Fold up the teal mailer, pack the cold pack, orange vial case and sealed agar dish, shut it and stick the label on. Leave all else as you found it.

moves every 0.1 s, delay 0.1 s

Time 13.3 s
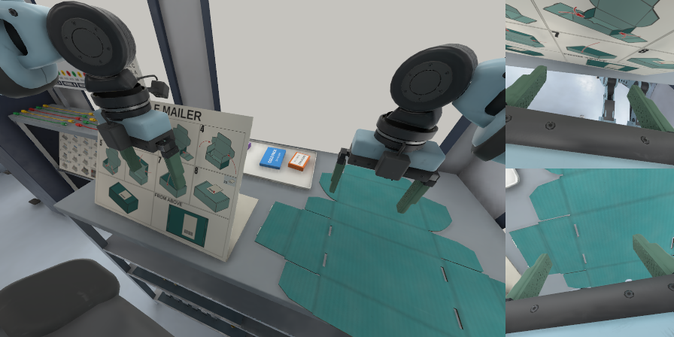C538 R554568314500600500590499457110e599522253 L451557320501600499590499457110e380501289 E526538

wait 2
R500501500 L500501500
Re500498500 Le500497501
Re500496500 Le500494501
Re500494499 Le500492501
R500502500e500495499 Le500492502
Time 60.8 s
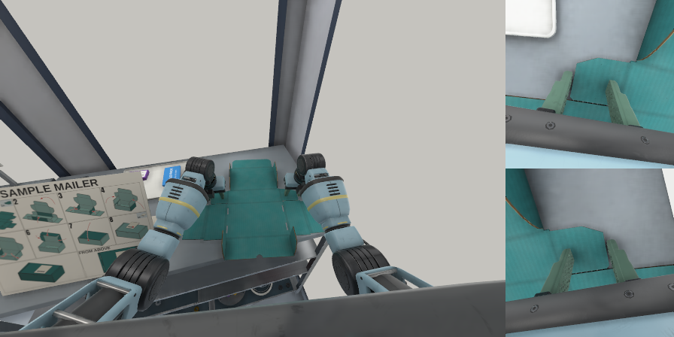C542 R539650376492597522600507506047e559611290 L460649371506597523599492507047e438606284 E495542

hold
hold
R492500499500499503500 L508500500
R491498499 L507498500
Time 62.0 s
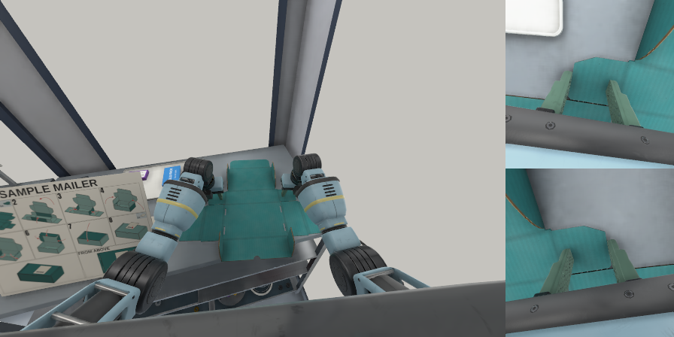C542 R537648375491597523600507506047e558612289 L458648370505597524600493507047e437607283 E495542

R489480498505500503500 L511480500506500497500
R487483498505500503500 L513482500505500497500
R485485498505500503500 L515484500505500498500
R484488498504500503500 L516487500505500498500
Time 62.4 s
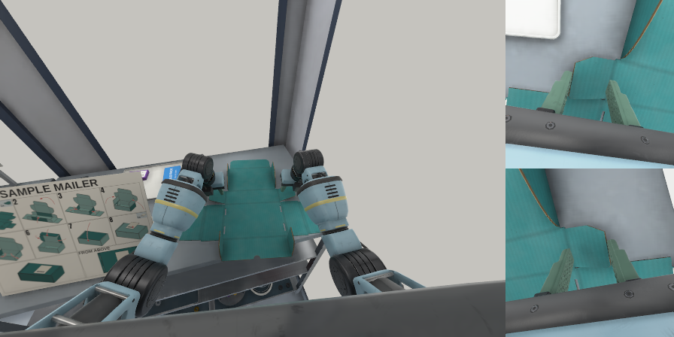C542 R534640375491595531599508506047e557613288 L460639371505595532599492507047e437608282 E495542

R487494498 L513493500
R493502499 L507501500
R501511499497499502500 L499511499497500498500
R508518500495499502500 L491518499495501498500
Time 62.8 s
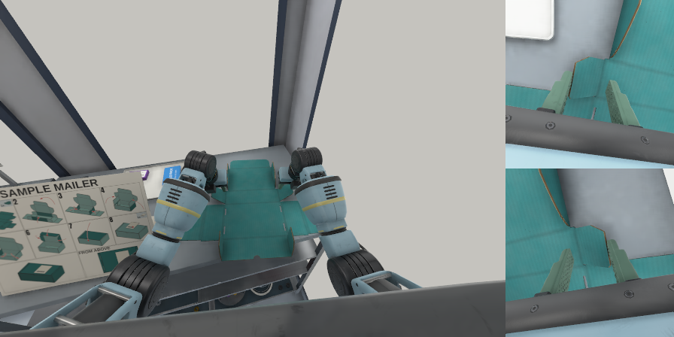C542 R533639375490594532599508507047e557613288 L461638371505594533599492507047e438608282 E495542

R512520500495499502500 L488520499495501497500
R512517501495499502500 L487517499496501497500
R509515501495500501500 L490516499496500499500
R504516500495500500500 L496517499495500499500
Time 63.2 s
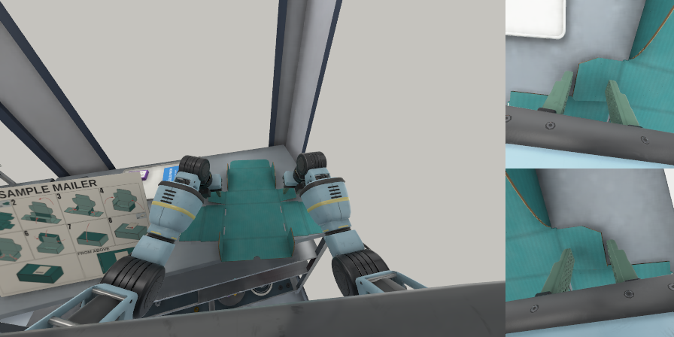C542 R538646375489596525599510507045e559612289 L456645370507596526599491507045e435608282 E495542

R496512499 L505512500
R490502499 L510502501
R490491499503500500500 L510490500503500501500
R490483499505500501500 L508484500505500500500
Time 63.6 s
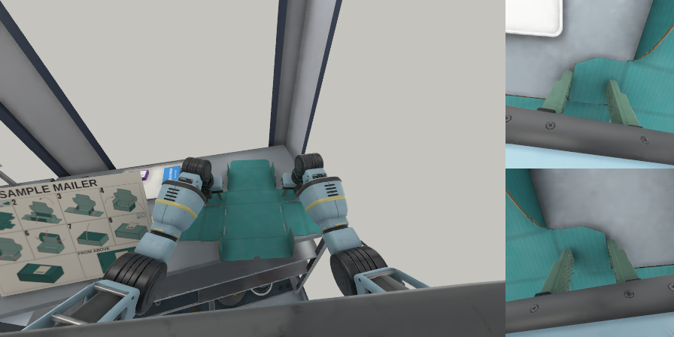C542 R536647375490597524599509507047e558612289 L458646370507597525599491507047e437607282 E495542

R486480498506500501500 L508489499
R483481498506500501500 L505498499501500499500
R480484498505500501500
R478486499504500501500
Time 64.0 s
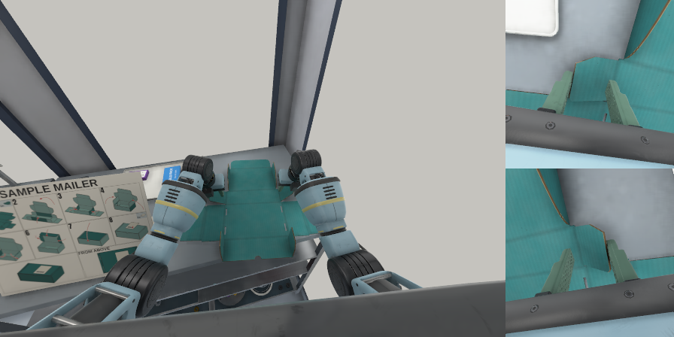C542 R529638374489594533599509507046e556613287 L460644370507596528599491507046e437608281 E495542

R475493498502500502500 L501500500
R474500498499500504500
R473508499497500508500
R475513499495499512500 L501499500
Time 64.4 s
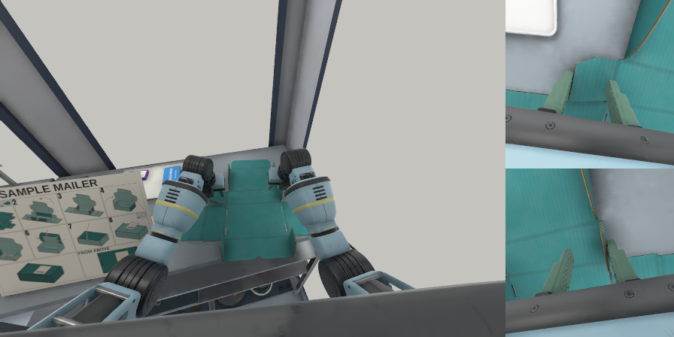C542 R519638374483593532599515507046e550612287 L460644370507596528599490507046e437608282 E495542

R478518498493498515500 L506491500502500500500
R483519499493498514500 L513483501505500500500
R491518500494499509500 L518482501506499500500
R497515500496499503500 L522486501505499500500
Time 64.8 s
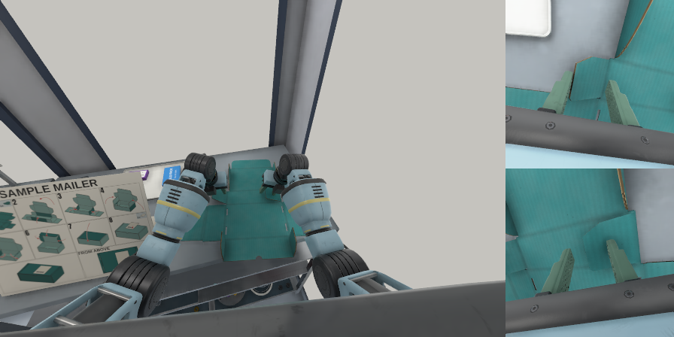C542 R512646373466591522594534506045e547611288 L465638370507594534599490507046e439609281 E495542

R499509500498499501500 L525494502502500499500
R499509499 L526503502499501496500
L526508503498500492500
L525513503496500487500
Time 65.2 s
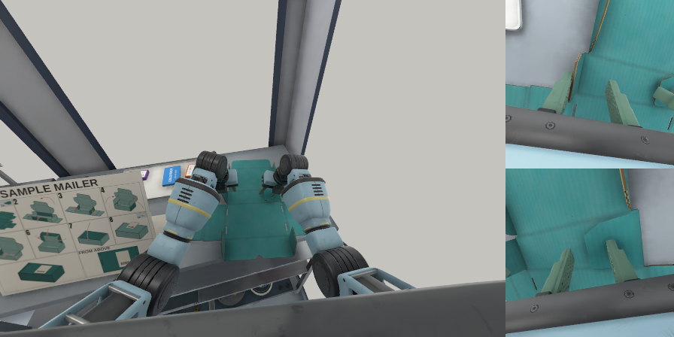C542 R511646374465591521594534507045e547611289 L475638371512593534599485507046e445607282 E495542

L521517503495502485500
L516519502495502485500
L509518502496502491500
R500505499500500500500 L504515502496502497500
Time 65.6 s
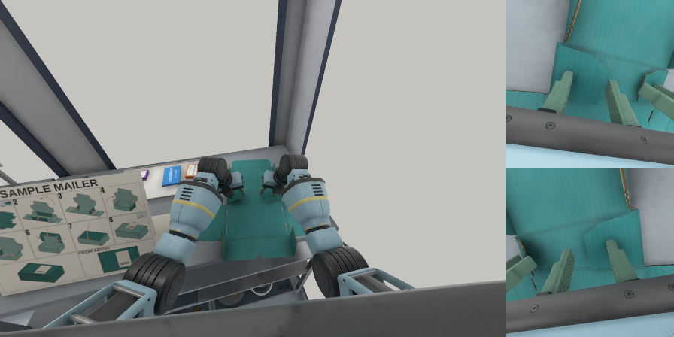C542 R511646374466591521594534507045e547611289 L483645372531591527594466506045e447606283 E495542

R505489500505501499500 L500508502
R512470500510503497500
R520458502513504493500
R523462500512504489500
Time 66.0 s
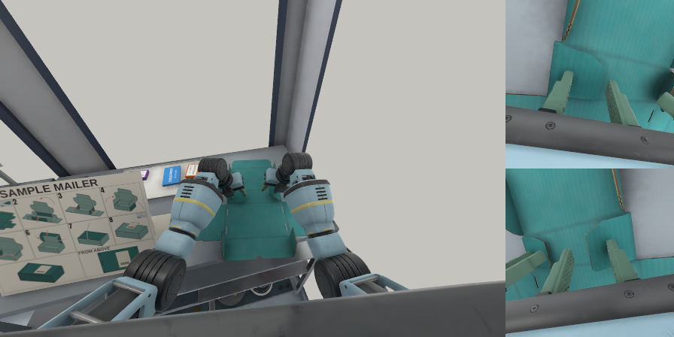C542 R517633374474589536597525507045e549613286 L483646372531592525594466506045e448605284 E495542

R526474490509503490500
R527484477506501493500
R526493466504500496500
R525498460503500498500 L499503501501500500500
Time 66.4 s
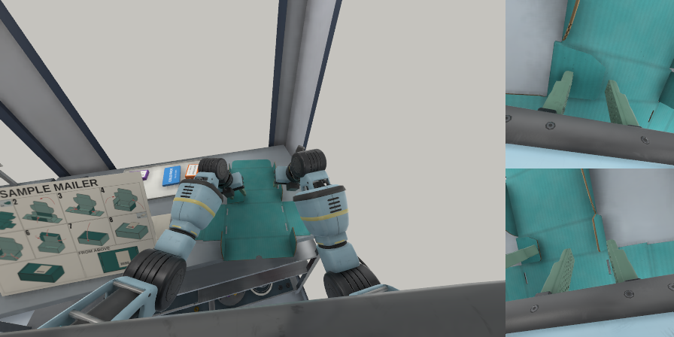C542 R529627362483588545599515507045e556619278 L483646372531592525594466506045e448605284 E495542

R525501457502501499500 L494487500505498502500
R524501457502501499500 L487468500510496505500
R520500462502500498500 L481458499513496509500
R515501471 L477462496512497511500e485507494
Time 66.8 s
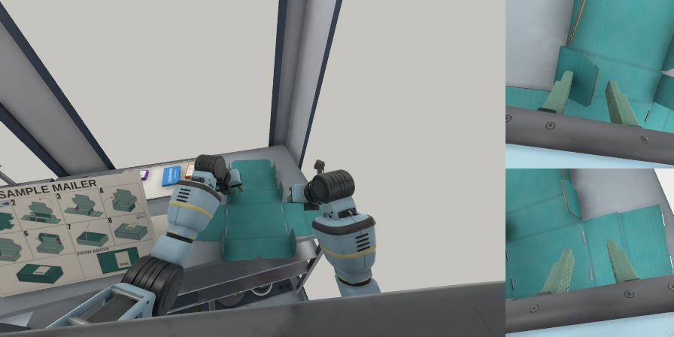C542 R538626346485586548599513507045e563627263 L478634371523590537596473506045e445609280 E495542

R509502484500500499500 L476474485508498510500
L476485473505498507500
L478494462504499504500
L480498456503500503500
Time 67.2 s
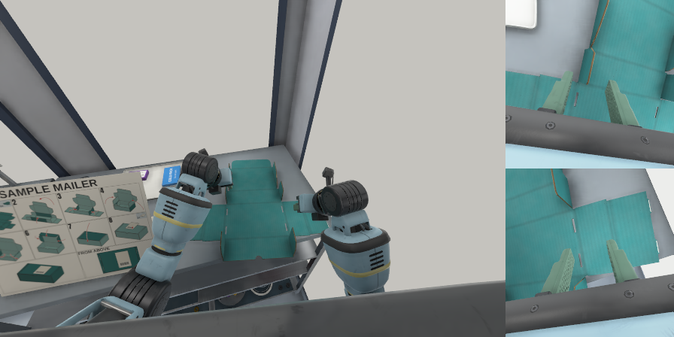C542 R540626342485586548599513507045e565628259 L468626360511588547598484507045e438616272 E495542

L481501453502500502500
L482501454501499502500
L484502460501499502500
L488501469501500501500
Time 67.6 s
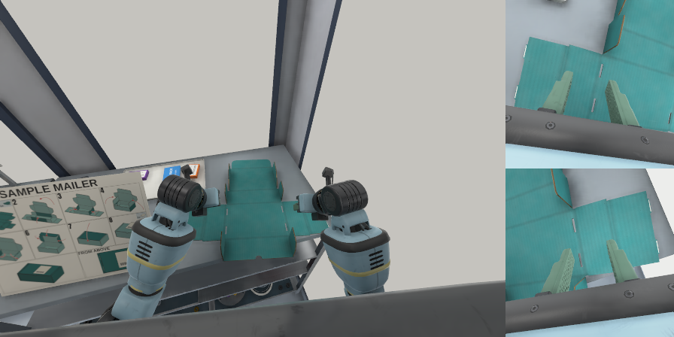C542 R540626342485586548599513507045e565628259 L461625342508586550599487507045e431624257 E495542

L493502483
L498501495
hold
R500501500
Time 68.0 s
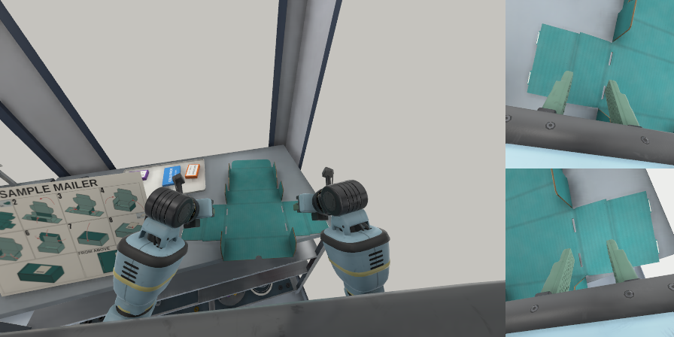C542 R540626342485586548599513507045e565628259 L459626337508586550599487506045e429625254 E495542

hold
hold
hold
R500501500
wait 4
R500501501 B499502498
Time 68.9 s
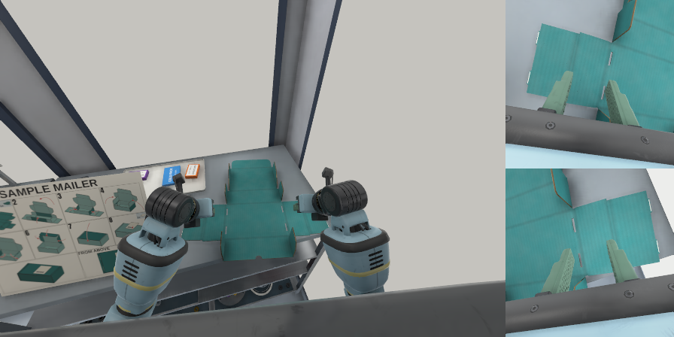C542 R540627342485586548599513507045e565628259 L459626337508586550599487506045e430625254 E495542

R500501503500499500500 L500501501500499500500 B498503496
R499500504 L499501501500498500500 B498505494
R499499506500499500500 L500500501 B497506492
R499500508500498500500 L500500502500498500500 B496508491
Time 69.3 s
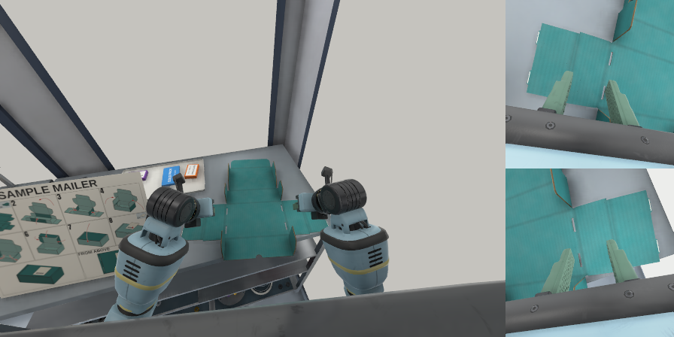C542 R540627344485586548599513508045e565627260 L459626338507586550599487508045e430625254 E495542

R499500509500497500500 L499500502500498500500 B495509489
R499500509500497500500 L499500502500498500500 B495510487
R499499510500497500500 L500500503500497500500 B495511486
R499500512500497500500 L500500504500496500500 B494512485
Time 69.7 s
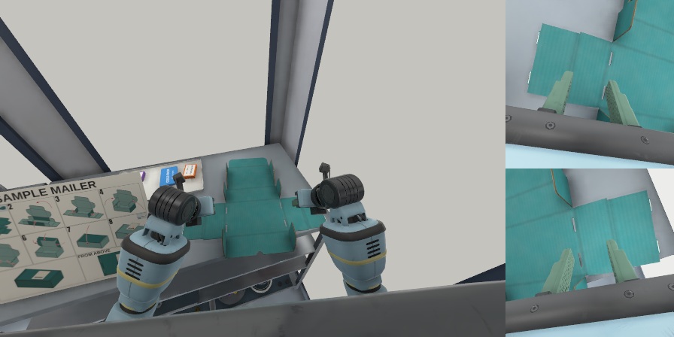C542 R539627348483586547598513513045e566626264 L459626339505586550598487512045e431625255 E495542

R498500513500497500500 L499500504500496500500 B493513484
R498500513501497500500 L499500503500497500500 B493514483
R498499513501497500500 L500500503500497500500 B493514482
R497500513500496500500 L499500503500496500500 B493514482
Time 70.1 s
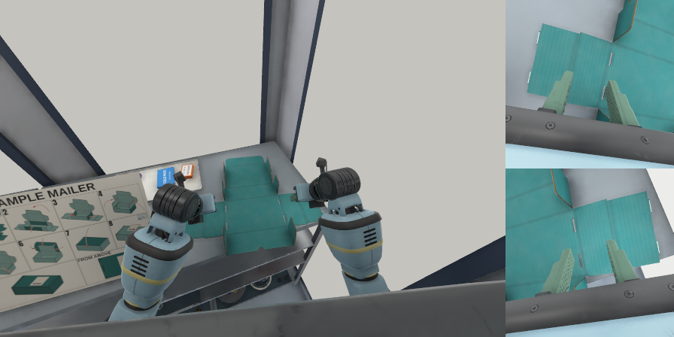C542 R539627354481586547598513517045e566624269 L459626341503586550598487517045e433625256 E495542

R498500514500496500500 L500500504500496500500 B493515482
R498500514500497500500 L500500503500497500500 B493515482
R497499513500497500500 L499500503500497500500 B493514483
R497500513500496500500 L499500503500496500500 B493513483
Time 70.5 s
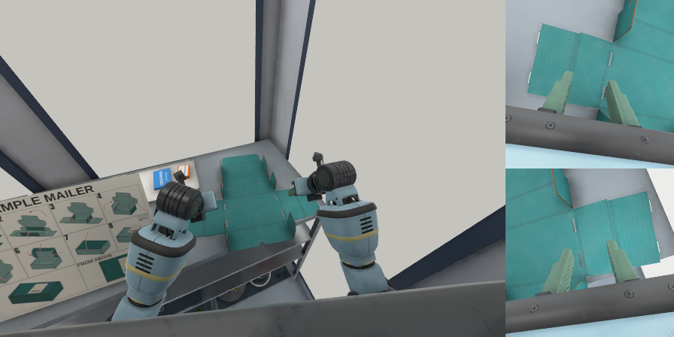C542 R537627360478586545597513523045e566622274 L459626342500586550597487522045e434624257 E495542

R498500512500497500500 L500500503500497500500 B493513484
R498500511500497500500 L500500503500497500500 B493512485
R497500510500497500500 L498500503500497500500 B494512486
R497500510500497500500 L499500503500497500500 B495511487
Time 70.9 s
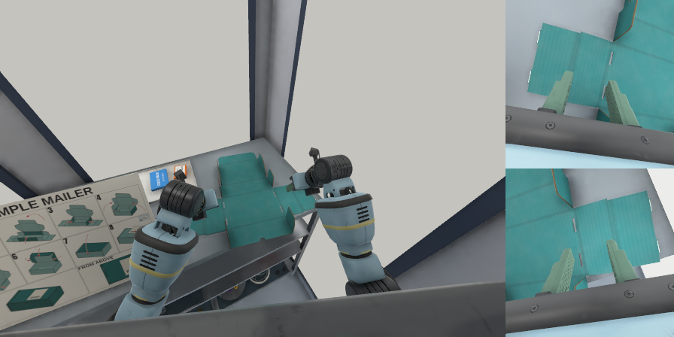C542 R536627365476586544595513528045e566620278 L458626343497586550595487527045e435624258 E495542

R498500510 L500500503 B496509488
R498501508500498500500 L500500502500498500500 B496507490
R499500505 L500500502 B497506492
R499500504500499500500 L500500501500499500500 B497505494
